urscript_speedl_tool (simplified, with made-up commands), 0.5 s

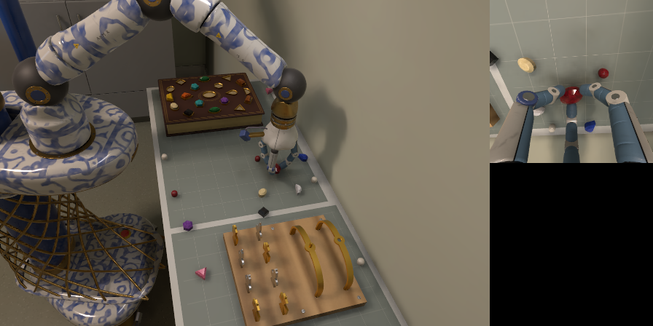R 129 679 658, 0 100 0, 33 0 94, 27, tips 0 -20 147, 20 11 147, -19 11 147. Base. Camera 711, 5 72 70, 100 -7 0

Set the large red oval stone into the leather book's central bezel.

speedl(in_tool([0.115, 0.080, -0.096, 0.00, 0.01, -0.60]), a=5)
rq_move(232)
set_thumb([0.000, 0.000, 0.000])
set_index([0.000, 0.000, 0.000])
set_middle([0.000, 0.000, 0.000])
set_base([0.000, 0.000, 0.000])
